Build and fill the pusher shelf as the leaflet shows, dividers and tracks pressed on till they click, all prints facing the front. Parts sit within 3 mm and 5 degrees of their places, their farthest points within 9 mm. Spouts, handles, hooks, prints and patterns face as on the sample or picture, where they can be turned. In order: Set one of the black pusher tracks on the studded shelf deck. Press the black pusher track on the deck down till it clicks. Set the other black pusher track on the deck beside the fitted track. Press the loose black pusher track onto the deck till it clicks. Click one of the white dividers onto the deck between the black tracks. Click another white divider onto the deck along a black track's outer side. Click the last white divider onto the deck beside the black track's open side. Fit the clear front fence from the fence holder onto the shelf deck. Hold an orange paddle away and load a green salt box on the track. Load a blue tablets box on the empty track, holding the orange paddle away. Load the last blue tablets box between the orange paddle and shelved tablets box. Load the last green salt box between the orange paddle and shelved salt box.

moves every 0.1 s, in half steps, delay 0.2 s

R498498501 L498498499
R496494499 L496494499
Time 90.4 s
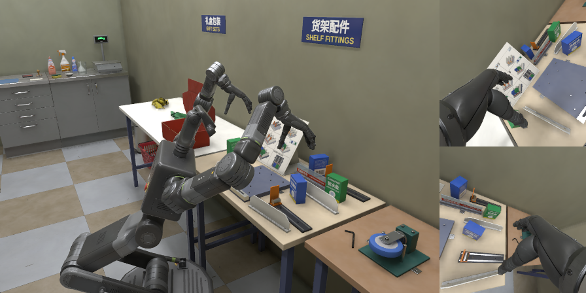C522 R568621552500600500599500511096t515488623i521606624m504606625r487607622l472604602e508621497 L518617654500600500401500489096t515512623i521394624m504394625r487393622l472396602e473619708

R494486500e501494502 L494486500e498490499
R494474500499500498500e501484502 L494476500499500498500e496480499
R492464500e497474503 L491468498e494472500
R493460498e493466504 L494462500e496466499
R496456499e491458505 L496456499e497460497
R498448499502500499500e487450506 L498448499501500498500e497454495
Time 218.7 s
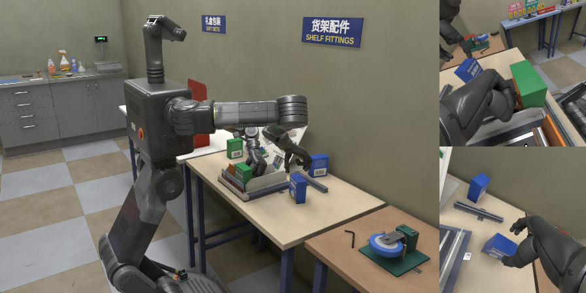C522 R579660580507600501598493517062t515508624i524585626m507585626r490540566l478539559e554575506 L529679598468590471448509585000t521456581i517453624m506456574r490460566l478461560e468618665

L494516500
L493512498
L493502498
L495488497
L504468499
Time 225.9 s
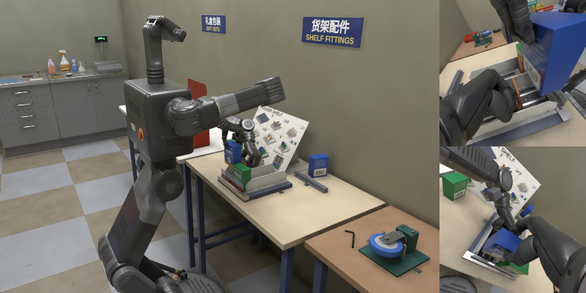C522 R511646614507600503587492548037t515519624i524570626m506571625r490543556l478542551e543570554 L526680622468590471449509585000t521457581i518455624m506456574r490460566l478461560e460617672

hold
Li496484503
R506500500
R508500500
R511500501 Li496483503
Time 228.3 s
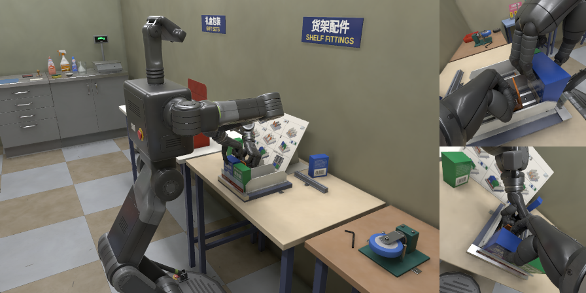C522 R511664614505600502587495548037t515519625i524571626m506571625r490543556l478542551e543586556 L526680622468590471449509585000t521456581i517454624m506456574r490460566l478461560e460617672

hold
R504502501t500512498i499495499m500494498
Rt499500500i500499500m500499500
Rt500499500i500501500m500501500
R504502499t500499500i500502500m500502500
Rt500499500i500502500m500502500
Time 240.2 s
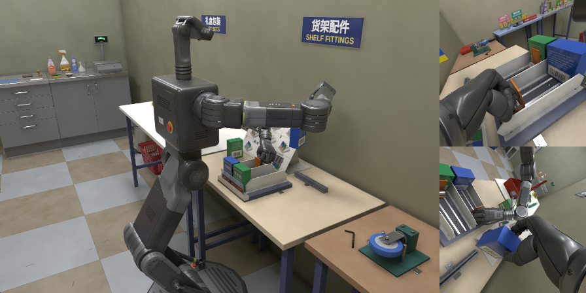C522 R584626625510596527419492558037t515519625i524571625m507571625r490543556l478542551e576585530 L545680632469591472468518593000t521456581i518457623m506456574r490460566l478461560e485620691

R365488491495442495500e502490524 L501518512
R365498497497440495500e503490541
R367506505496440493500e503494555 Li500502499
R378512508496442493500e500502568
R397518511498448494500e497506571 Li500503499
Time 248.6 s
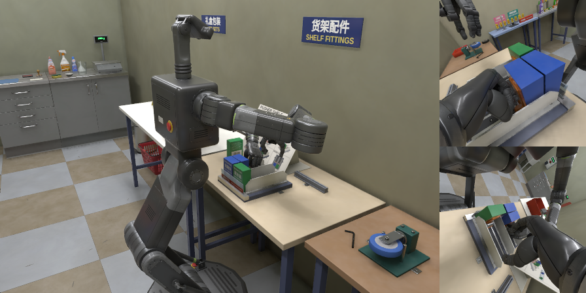C522 R555644589509597522415496553055t515511625i524581625m506582626r490541566l479540559e564589493 L527680622470592473468517593000t521456580i519460621m506456574r490460566l478461560e474619697

R508496492500510500500 L492498502i497496502
L494484502
R496498501500500500500 L501466504
L508450506i498500500
L518432512e511468511
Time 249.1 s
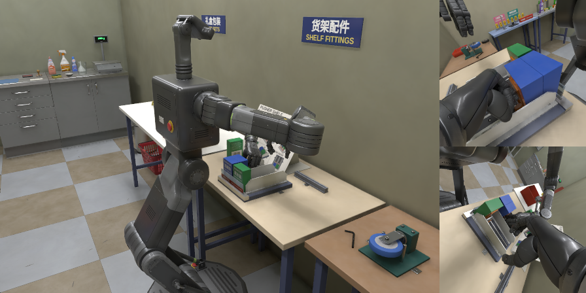C522 R559643584512597520424496565055t515511625i524581625m506582626r490541566l479540559e559588486 L526679622470592474467516593000t521456580i518457622m506456574r490460566l478461560e473619698

L525418516i499497501e516456514
L515406525i499496502e505450519
L499400534e486450526
L479404560e462450535
L465420586e444458538
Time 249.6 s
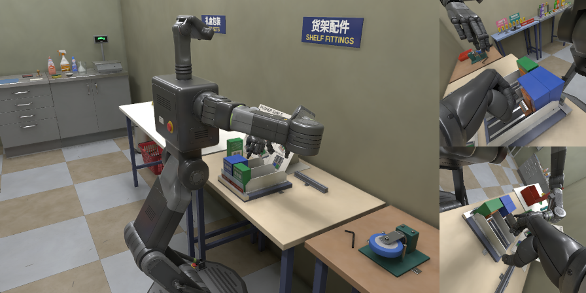C522 R559643584512597520424496565055t515511625i524581625m506582626r490541566l479540559e559588486 L530662626470592474468516593000t521456580i517454624m506456574r490460566l478461560e475610701

R496498501 L463442595e439468533
L467466584e447476525
L475480561
L486488539
L493494519
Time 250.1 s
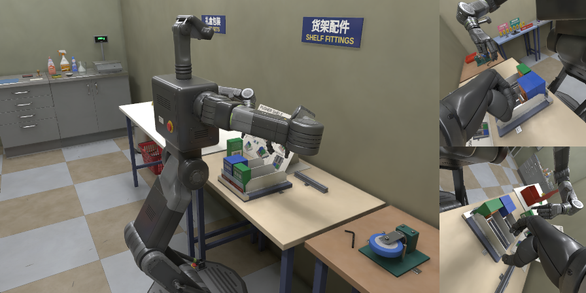C522 R559643584512597520424496565055t515511625i524581625m506582626r490541566l479540559e560588486 L524644645470592473467517593000t521456580i517452625m506456574r490460566l478461560e462600710

hold
hold
hold
hold
hold
R496498501 L498500501
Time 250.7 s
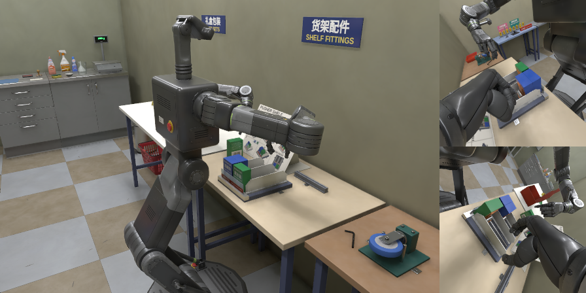C522 R559643584512597520424496565055t515511625i524581625m506582626r490541566l479540559e560588486 L522642650470592473468516593000t521456580i517452625m506456574r490460566l478461560e459599711

R494498502
hold
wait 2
R491502519500502500500t500497500i500504500m500503500 L491488513501498498500
R482504540500504500500 L483474528503496495500
R474506559500506500500 L473460547507492494500
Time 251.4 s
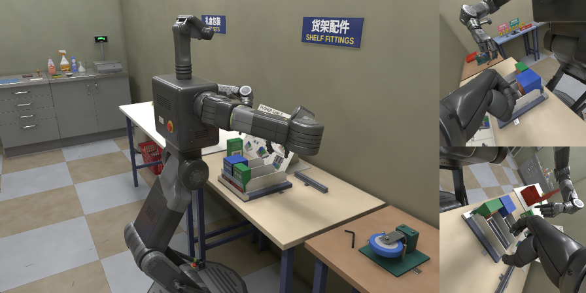C522 R558643584512597520424496565055t515511625i524581625m506582626r490541566l479540559e560588486 L522643650470592473468516593000t521456580i517452625m506456574r490460566l478461560e459599711

R471508570500508500500 L466450559506490492500
R464512590502510499500e543508584 L458434576508486492500
R457516609502510499500e549508603 L449424586512486491500
R452516623502512499500e546514624 L445416596513484488500
R451518625502512499500e537514631 L445416596513484488500
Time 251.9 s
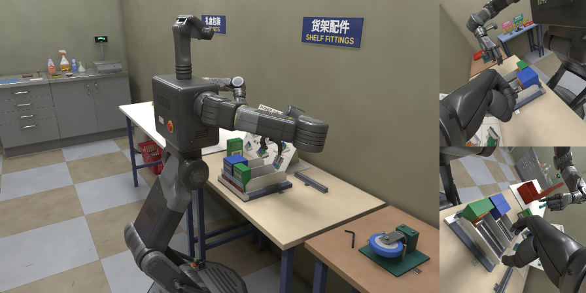C522 R553645600513597519428496570061t515509625i524585625m506585626r490541566l479540559e568591499 L516632662477594476462514591000t521456580i517452625m506456574r490460566l478461560e445593714

R453518625502514499500 L446414598512484491500
R453518625502514499500 L446414598514484492500
R453518625502514501500 L445414596514484492500
R453518625504512501500 L446416593514486492500
R453518625504512499500 L448416591514486492500
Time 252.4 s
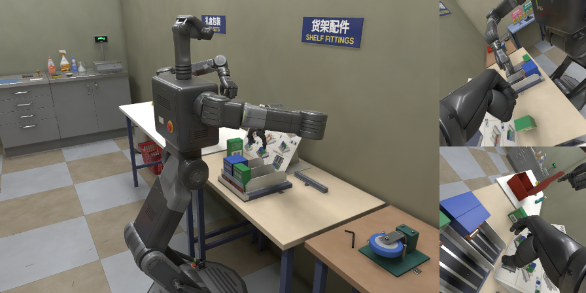C522 R541651632515597518436496577061t515509625i524585625m506585626r490541566l479540559e576594533 L502611688490598485449508586000t521456580i517452625m506456574r490460566l478461560e424584714

R452518623502514499500e464526628 L451420586514486492500
R453516625502514499500e453520627 L457432572512488492500
R453518625502514499500e442520623 L468446556511492495500
R456518622504512499500e433526611 L477462539508494498500
R460516612504512499500e423538599 L483470528506496498500
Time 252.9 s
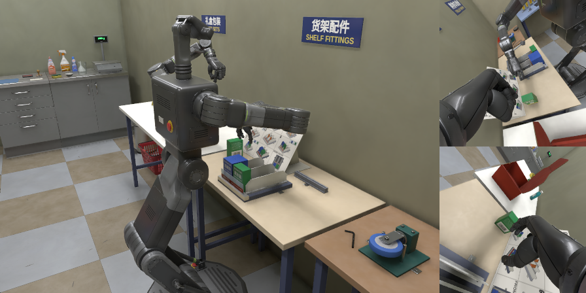C522 R528656664516597517445494584061t515509625i524585625m506585626r490541566l479540559e569601567 L489591712499600496439503579000t521456580i517452625m506456574r490460566l478461560e415579711

R467512592502510499500e426536580 L490480515
R475510569502508499500e440520562
R483506552502506499500
R486506541501506498500
R490500523
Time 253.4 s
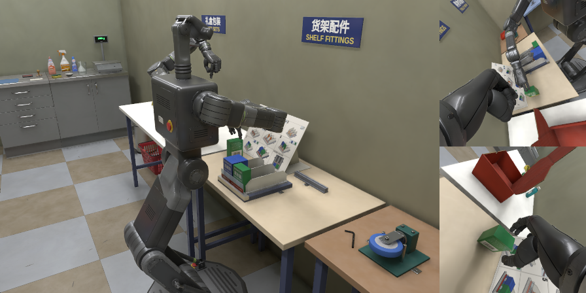C522 R518660691518597516453494588061t515509625i524585625m506585626r490541566l479540559e552608590 L485585719501600500437501577000t521456580i517452625m506456574r490460566l478461560e416578712

R496500507502502499500
hold
hold
hold
hold
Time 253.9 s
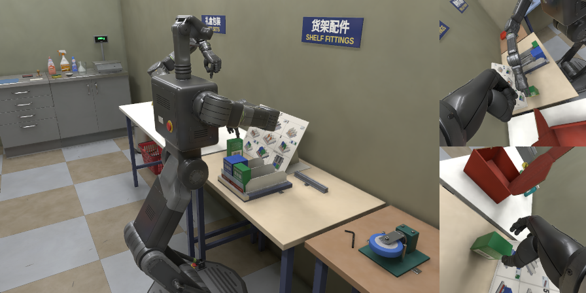C522 R516661697519597516456493589061t515509625i524585625m506585626r490541566l479540559e546608595 L485585719500600500437500578000t521456580i517452625m506456574r490460566l478461560e416578712

L499498496
R501496496 L501496496
L500496494
hold
hold
hold
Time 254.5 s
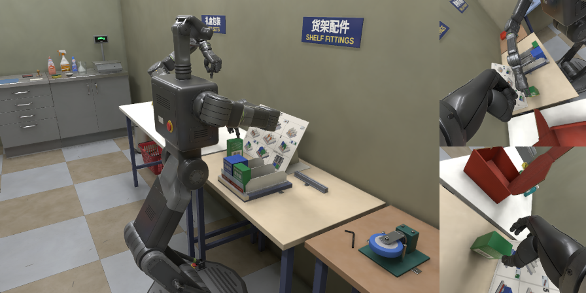C522 R516661697519597517456493589061t515509625i524585625m506585626r490541566l479540559e547608594 L486585719500600500437500578000t521456580i517452625m506456574r490460566l478461560e416578712

R501514496
R503530495
R503542495
R501542498t500502500i500497500m500497500
R499538498t500505500i500495500m500495500
R497524497m500494500
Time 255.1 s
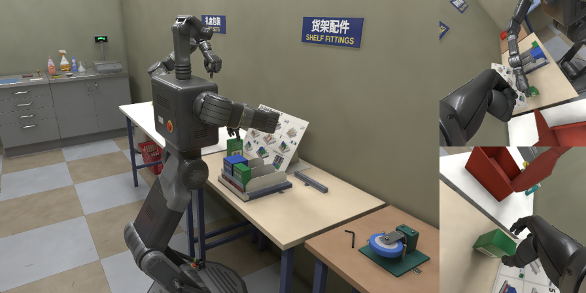C522 R517666696518597516456493589061t515509625i524585625m506585626r490541566l479540559e546611594 L486585719500600500437501578000t521456580i517452625m506456574r490460566l478461560e416578712

R499510496t500504500i500495500m500494500
R499502496t500504500i500495500m500494500
Rt500504500i500495500m500494500
R499498498t500504500i500495500m500494500
Rt500504500i500494500m500494500
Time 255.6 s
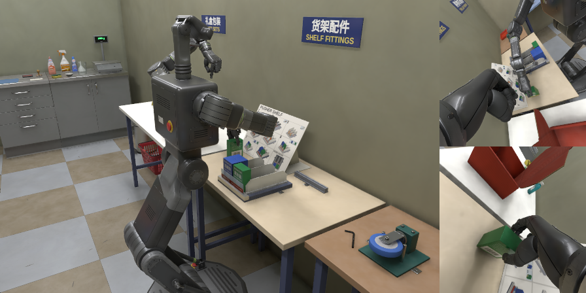C522 R517672696519597517456493589048t515514625i524578626m506577626r490541566l479540559e544614594 L486585719500600500437501578000t521456580i517452625m506456574r490460566l478461560e416578712

Rt500504500i500495500m500498499
Rt500500499i500494500
Rt500506499i499498499m500496498r500500499
Rt501515498i499495499m500492498r500500497l500500498
Rt502524495i499492498m500489497
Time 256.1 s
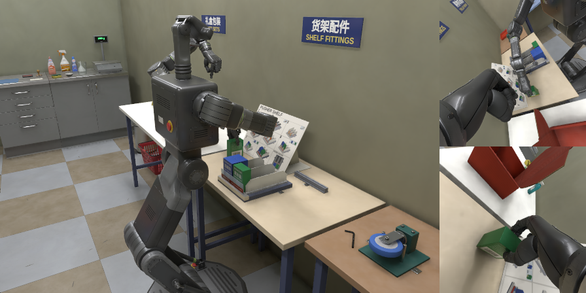C522 R517672696519597517456493589040t515517625i524572626m506573626r490541566l479540559e544614594 L486585719500600500437501578000t521456580i517452625m506456574r490460566l478461560e416578712

Rt502523495i499490498m500489497r500500497l501500497
R499492498t501523495i499489498m500487497r500500497
R499482496t501522495i499488497m499487496r500500497l501501498
R499464496i499489497r500500497l500500498 L503504487501498502500
R500448492r500500497l500500498 L511514470501498504500
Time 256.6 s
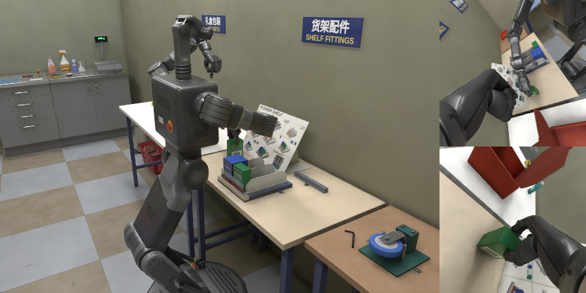C522 R517672696519597516456493589037t516519624i524571625m507571625r490540562l479540556e544614594 L486585719500600500437501578000t521456580i517452625m506456574r490460566l478461560e416578712

R506430476500492500500e532462489 L518524452500498506500
R515416448500482500500r500501497l500501498e555454466 L523530440500496508500
R526416420500472500500e571456441 L532540425499494511500
R533428394500462500500 L539552407499494513500
R537446378500456500500r499501499l500501499 L544562393498494515500e515504502
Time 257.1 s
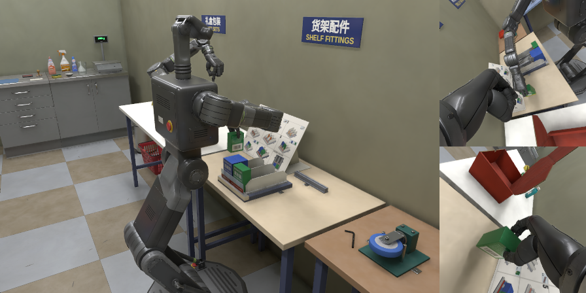C522 R518658692518597518451493587037t516519624i524571625m506571625r490541558l479540553e551607590 L489590711496600500435498576000t521456580i517452625m506456574r490460566l478461560e415579711

R540458371498452501500 L546564388498494515500e526504505
R539466369498452501500 L546566388498492515500e540506512
R539470367498450501500m500489497r500501499l500500499 L546568386496492516500e556510514
R539468369498450501500 L546566386495492514500e569508510
R539468369498450501500 L548566386497492513500
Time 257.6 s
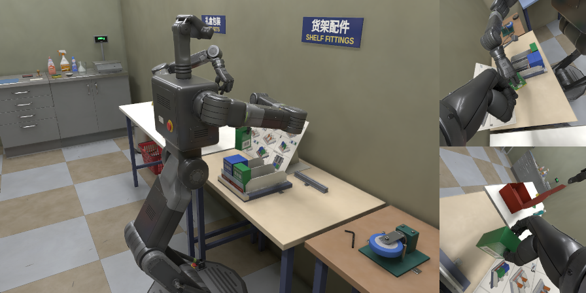C522 R527645663511597523422493563037t516519624i524571625m506571625r490542557l478542551e569601565 L500606685483598498432490573000t521456580i517452625m506456574r490460566l478461560e422580713

R541466369498452501500 L548566386498490515500
R541468369498452501500 L546568386496490516500
R539468369498450501500 L546568386495490514500
R539468367498450501500e501484421 L548568386495490514500
R539468369498450501500e499478419 L548566386498490515500
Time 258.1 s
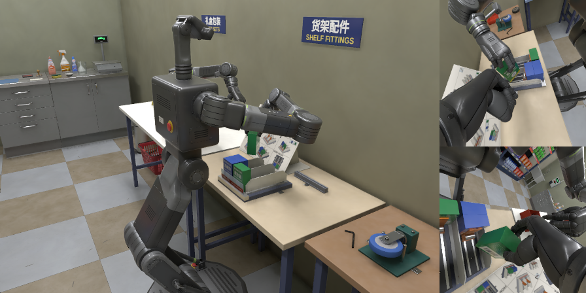C522 R537637630500597526403494525037t516519624i524571625m506571626r490543556l478542551e575601540 L512623656469595493429482568000t521456580i517452625m506456574r490460566l478461560e444584715

R541468369498450501500e495480427 L546568388498490515500
R540468371498450501500e491480430 L546570388495490514500
R538468372498452501500e489480435 L546568388495490514500
R535472383498456501500e487478437 L545568390495490514500
R532480396498460501500 L545570392497488513500
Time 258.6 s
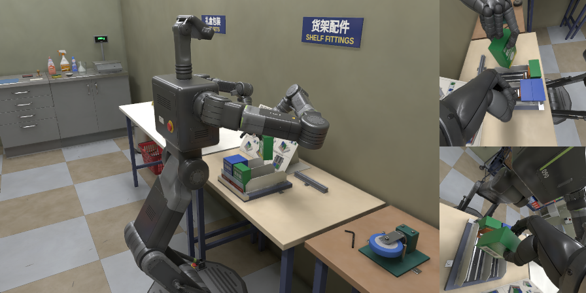C522 R548629597490597523402494482037t516519624i524571625m506571626r490543556l478542551e574596520 L523641627457589487427474563000t521456580i517452625m506456574r490460566l478461560e474593707

R522496421498468501500 L538568411497490511500
R515514446498478501500 L528570434498492507500e547540444
R507526471498488501500e493496483 L515562465499494502500
R501528489e497490488 L505546488
R498520499 L500526500
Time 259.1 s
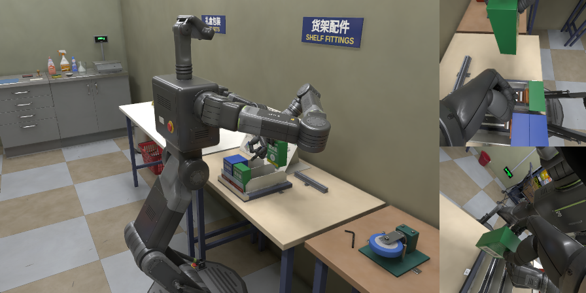C522 R555627573483597519412494453037t516519624i524571625m506571626r490543556l478542551e570594507 L534659602448583481425467558000t521456580i517452625m506456574r490460566l478461560e494605690

R496510501
L498500501
L498498501500500500500
hold
hold
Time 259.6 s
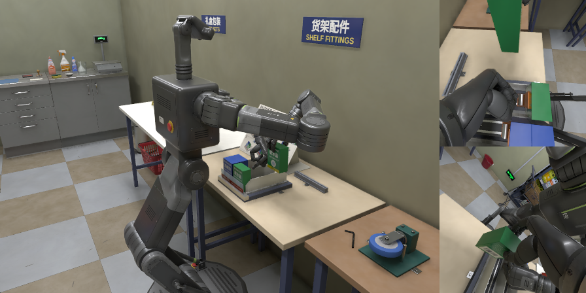C522 R555632572482597518413493451037t516519624i524571625m506571626r490543556l478542551e570593505 L535666600448583480425467557000t521456580i517452625m506456574r490460566l478461560e495608687

hold
hold
R497496503 L497498503
R495496505 L497498505
hold
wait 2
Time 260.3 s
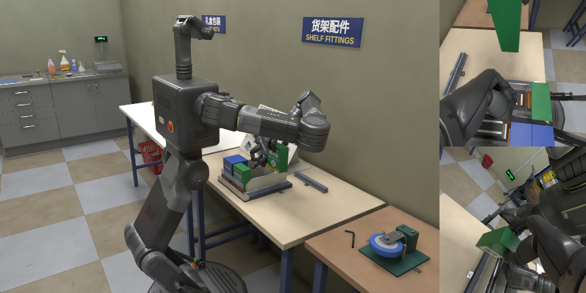C522 R555632572482597518413493451037t516519624i524571625m506571626r490543556l478542551e570593506 L534666601448583480425467557000t521456580i517452625m506456574r490460566l478461560e495608687

L491508498
L486518493
L478532489
L474540488
L475540490
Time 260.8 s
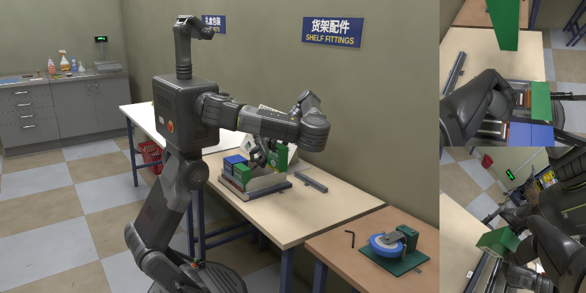C522 R555631573482597518413493451037t516519624i524571625m506571626r490543556l478542551e570593506 L534668600448583480425467557000t521456580i517452625m506456574r490460566l478461560e495609687

L479532491
L481524493
R498496501 L485518492
R498484501 L490516494
R496466501 L491518496
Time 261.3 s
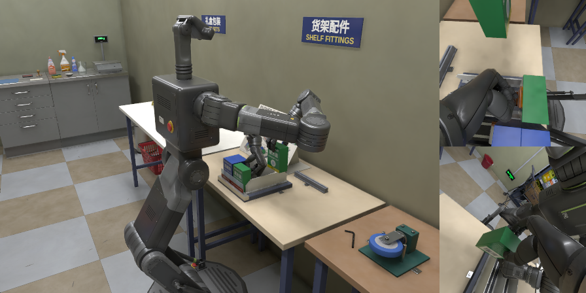C522 R555631573482597518413493451037t516519624i524571625m506571626r490543556l478542551e570593506 L528677598448583480425466557000t521456580i517452625m506456574r490460566l478461560e493615686

R496442499t500523495i499490498 L491518498
R494428500 L491518498500502500500
R495426503 L497516505499508496500
R494438508e508470512 L506514515496514493500i499496501
R490464517 L524512527494520487500e497500503
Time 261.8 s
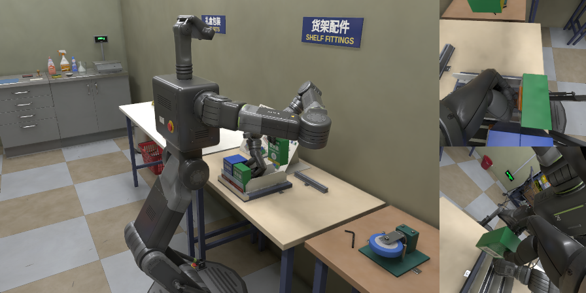C522 R555622572482597518413493451037t515519624i524571625m506571626r490543556l478542551e571589506 L529680597449584480424468557000t521456580i518456623m506456574r490460566l478461560e492617685

R485490527 L541508537491524482500i499493503e497500503
R477520539 L550506540488528478500i498490504e496504499
R474546549 L552508540485530477500i498490504
R467566561 L553508542485530477500i498488505
R463582570 L553510542484530479500i498487505
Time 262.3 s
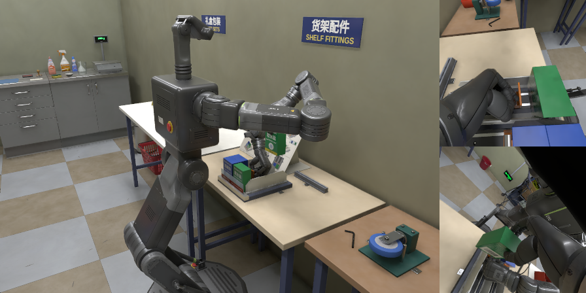C522 R552615577483597518413493451037t515519624i524571625m506571626r490543556l478542551e573586511 L536681601455588482433481571000t521456580i519461621m506456574r490460566l478461560e492617685

R459590577 L553512542482530480500i497486505
R460588575500500500500 L552514540483530482500
R464576566 L552516540483530482500i497485505
R473560553 L549516536483526484500i497484505
R481542536 L539518529486520487500i497483505
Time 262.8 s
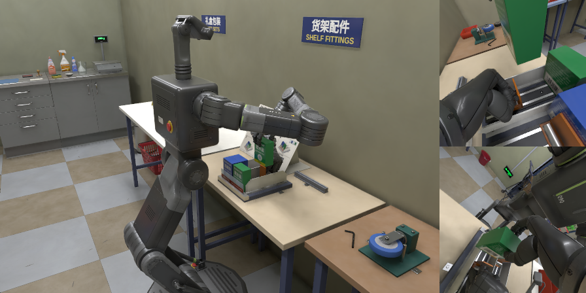C522 R542636594482597518413493451037t515519624i524571625m506571626r490543556l478542551e575597527 L550680609466591478452503588000t521456580i518459622m506456574r490460566l478461560e493622681

R489526522 L526518520492514492500i497482505
R496510509t502523494e501498510 L514518513i497481505
Li496480505
L504518501501500498500i496480504
Li496480504
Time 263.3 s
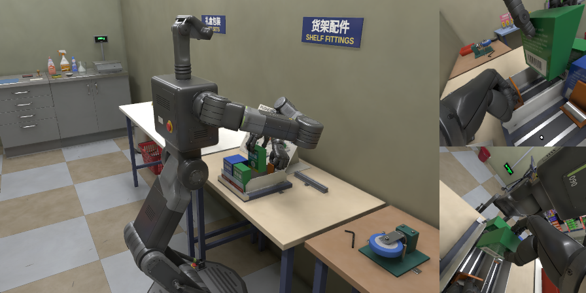C522 R537646603482597518413493451037t515519624i524571625m506571626r490543556l478542551e574603535 L558680615469591473467517593000t521456580i518456623m506456574r490460566l478461560e497623674

hold
Li496480504
Li496479504
R506500498
R509500495 Li496478504
hold
Li495477504
R502500499
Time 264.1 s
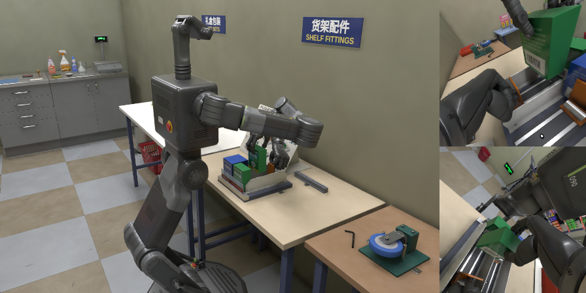C522 R538646603482597518413493451037t515519624i524571625m506571626r490543556l478542551e574602535 L558680615470591473468517593000t521456580i518455624m506456574r490460566l478461560e497623674

hold
L504520499i495476504
hold
Li495475504
hold
Li495474504
L504520499
Li494473504
hold
R504502499t503522495m499488496
R501512498502500501500 Li494473504
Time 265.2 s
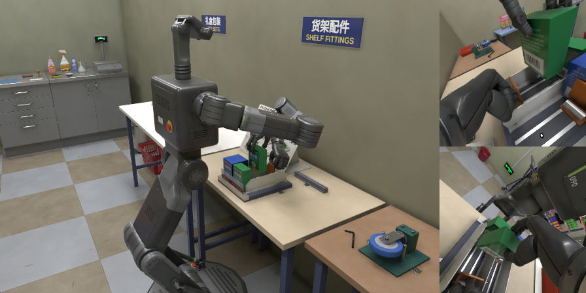C522 R538646603482597518413493451037t515519624i524571625m506571626r490543556l478542551e574602535 L558680616470591473468517593000t521456580i517453624m506456574r490460566l478461560e497623674

R499528498504498501500
R501550498504498501500
R501564498
R503564497
R504554499
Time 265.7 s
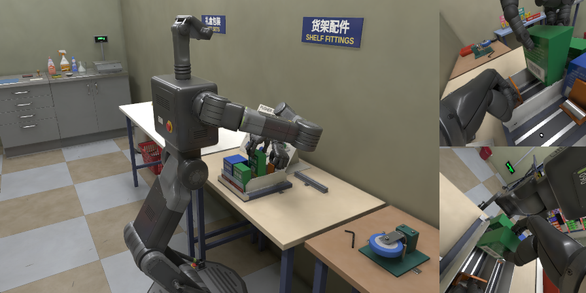C522 R537654603482596520413494450037t517519624i524571625m506571626r490543556l478542551e573605534 L558679616470591473468517593000t521456580i517452624m506456574r490460566l478461560e497623674

R504538499t500523495
R503522497
R504508499
R504502499 Li495473504
hold
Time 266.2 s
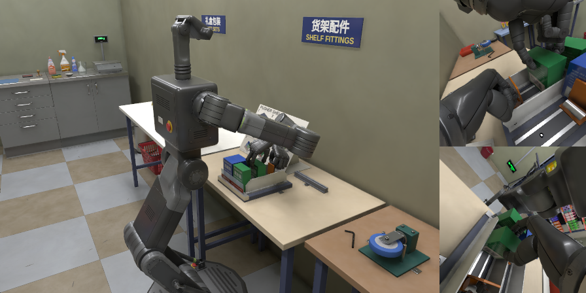C522 R537665603482596520414494450037t516519624i524571625m506571626r490543556l478542551e571611534 L558679616470591473468517593000t521456580i517452625m506456574r490460566l478461560e497623674

hold
Li495475504
R502500499t500517496i499492498m500491497
R502502499t500506499i500497499m500497499
R502504499t500499500i500501500m500501500 Li495476504
Rt500499500i500502500
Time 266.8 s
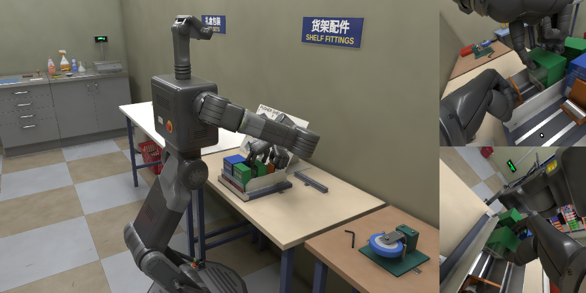C522 R537665603482596520413494450037t516519624i524571625m506571626r490543556l478542551e571612534 L558679616470591473468517593000t521456580i517451625m506456574r490460566l478461560e497623674

Rt500499500i500502500m500502500
Rt500498500i500502500m500502500
Rt500495500i500506500m500507500r500499501l500499501 Li495477504
Rt500493500i500508500m500509500r500497503
R504498499t500497500r500498506l500499504 Li495478504
R504484499m500503499e505486495 Li495479504
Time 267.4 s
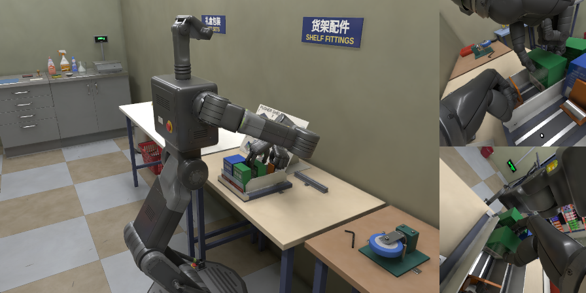C522 R537665603482596520413494450046t516515624i524575625m506575626r490542556l478541551e571612534 L558679616470591473468517593000t521456580i517452624m506456574r490460566l478461560e497623674

R504468499501502502500l501499506 L501520498i495480504
R509454494501512502500r500500502 L492520492i495481504
R515448486500524500500r500500502l501499504 L479520485i495482503
R525450477500540500500t499500500r500500502 L469520477i496483503e480510518
R533458468500552500500r500500502 L462520475e477510521
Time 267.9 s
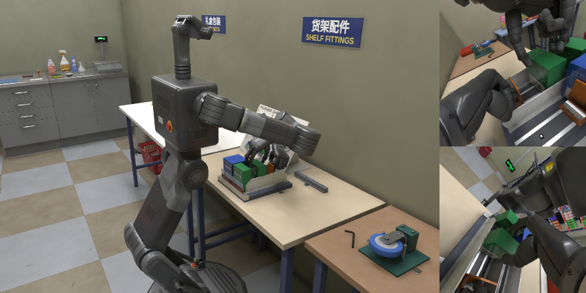C522 R538660603482596521412494453055t516511624i524582625m506582625r490540562l478539557e572609532 L557679615470591473468517593000t521456580i517452624m506456574r490460566l478461560e496624675

R538468463501562502500r500500502 L458520476i496484504e474510519
R540474462502566501500 L456518477i496486505
R540478462500568500500 L456518477i496488504
R538478465500566500500 L459520478i497488504
R539476467500566500500e463468410 L462520481i497488503
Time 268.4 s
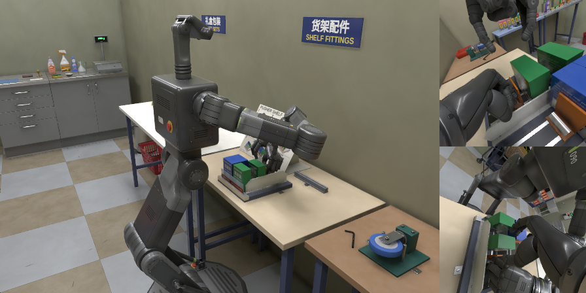C522 R545650596492596526401494491056t515511624i524582625m506582625r490540565l479539559e570603511 L549680610470592473468517593000t521456580i517452623m506456574r490460566l478461560e491625680

R537478467500564500500e462464419 L467520484
R533480470500556500500 L476518488
R527484476501544502500 L484516494
R519490485500530500500 L489516497
R512492492500520500500 L491514496
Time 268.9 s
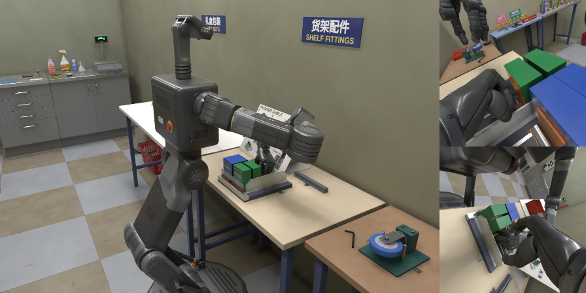C522 R556644586509596526415494552056t515511624i524582625m506582625r490540566l479539559e561595489 L539680604470592473468517593000t521456580i518455624m506456574r490460566l478461560e486626683

R506496498500510500500 L491514498i497486503
L491510498
L493502498i496486503
L495488497i496485503
L500474500i496485503
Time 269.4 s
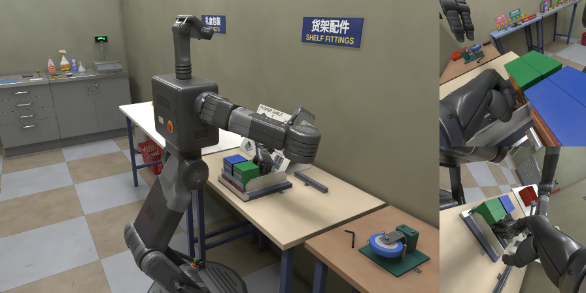C522 R559643584513596524424494565056t515511624i524582625m506582625r490540566l479539559e557593484 L537680603471592473468517593000t521456580i518454624m506456574r490460566l478461560e485626684

L505458503i497488502
L513444509e515470510
L521436517i499499500e518464512
L515438523i501507498e509466516
L502442529i501508498e496472522
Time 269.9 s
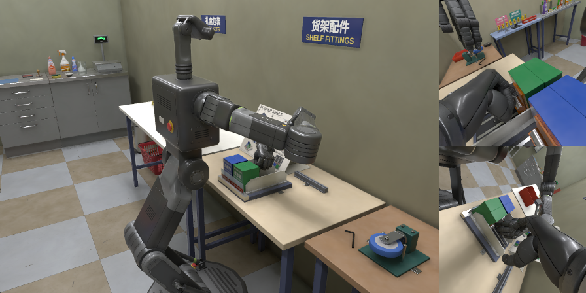C522 R559643584513596524424494565056t515511624i524582625m506582625r490540566l479539559e557593484 L539672604470592474468516593000t521456580i516443627m506456574r490460566l478461560e487623686

L486438539i501505499e482470534
L473432547e474466542
L471432545e472466541
L474440540e473472532
L481458530e481478522
